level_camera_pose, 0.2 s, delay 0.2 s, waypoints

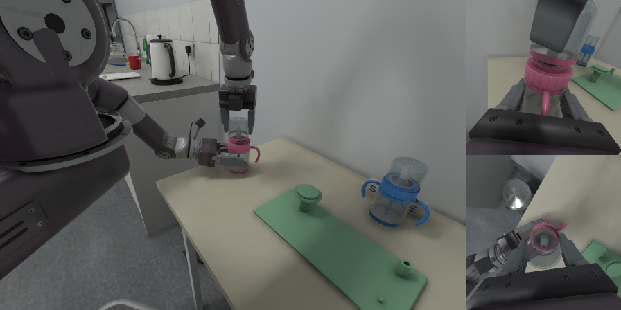R 18 251 584, 4 99 15, 98 -1 -20, 61. L 20 345 584, 98 17 5, 5 0 -100, 66. Base. Camera 399, 0 51 86, 100 0 0
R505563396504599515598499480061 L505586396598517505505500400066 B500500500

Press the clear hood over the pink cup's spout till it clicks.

R505564396504599515598499479051 L505587396598518506507499400060 B501501500
